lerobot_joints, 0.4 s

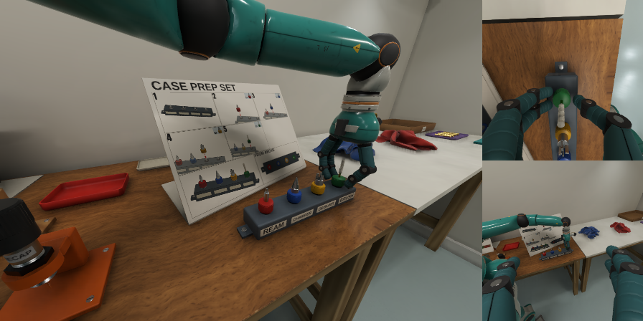R joints 34 61 52 138 -64 92 -71, 277 -248 430, 57 74 -35, 78 -62 -4, 126, tips 0 -75 146, 12 74 147, -12 74 147. L joints 90 32 -77 59 -90 83 -73, 578 101 59, 0 0 -100, -47 -88 0, 30, tips 0 24 146, 12 -23 147, -12 -23 147. Torso joints 483. Head 41 22. Camera 179 60 235, 70 60 -38, 65 -76 0
{"right_j1.pos": 33.8, "right_j2.pos": 60.9, "right_j3.pos": 52.4, "right_j4.pos": 138.0, "right_j5.pos": -63.6, "right_j6.pos": 91.8, "right_j7.pos": -71.4, "right_grip.pos": 100, "right_thumb_x.pos": 0.0, "right_thumb_y.pos": -74.9, "right_thumb_z.pos": 145.6, "right_index_x.pos": 11.5, "right_index_y.pos": 73.6, "right_index_z.pos": 146.7, "right_middle_x.pos": -11.5, "right_middle_y.pos": 73.6, "right_middle_z.pos": 146.7, "left_j1.pos": 89.8, "left_j2.pos": 32.0, "left_j3.pos": -77.4, "left_j4.pos": 58.8, "left_j5.pos": -90.2, "left_j6.pos": 82.9, "left_j7.pos": -73.3, "left_grip.pos": 24, "left_thumb_x.pos": 0.0, "left_thumb_y.pos": 24.2, "left_thumb_z.pos": 145.7, "left_index_x.pos": 11.5, "left_index_y.pos": -22.8, "left_index_z.pos": 146.8, "left_middle_x.pos": -11.5, "left_middle_y.pos": -22.7, "left_middle_z.pos": 146.9, "t1.pos": 482.6, "pan.pos": 40.6, "tilt.pos": 22.4}

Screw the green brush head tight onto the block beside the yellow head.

{"right_j1.pos": 33.9, "right_j2.pos": 60.9, "right_j3.pos": 52.5, "right_j4.pos": 138.0, "right_j5.pos": -63.5, "right_j6.pos": 91.8, "right_j7.pos": -71.4, "right_grip.pos": 100, "right_thumb_x.pos": 0.0, "right_thumb_y.pos": -74.9, "right_thumb_z.pos": 145.6, "right_index_x.pos": 11.5, "right_index_y.pos": 73.6, "right_index_z.pos": 146.8, "right_middle_x.pos": -11.5, "right_middle_y.pos": 73.6, "right_middle_z.pos": 146.8, "left_j1.pos": 89.7, "left_j2.pos": 32.2, "left_j3.pos": -77.3, "left_j4.pos": 59.1, "left_j5.pos": -90.3, "left_j6.pos": 82.8, "left_j7.pos": -24.2, "left_grip.pos": 24, "left_thumb_x.pos": 0.0, "left_thumb_y.pos": 24.1, "left_thumb_z.pos": 145.6, "left_index_x.pos": 11.5, "left_index_y.pos": -22.7, "left_index_z.pos": 146.8, "left_middle_x.pos": -11.5, "left_middle_y.pos": -22.2, "left_middle_z.pos": 146.9, "t1.pos": 482.5, "pan.pos": 40.5, "tilt.pos": 22.4}
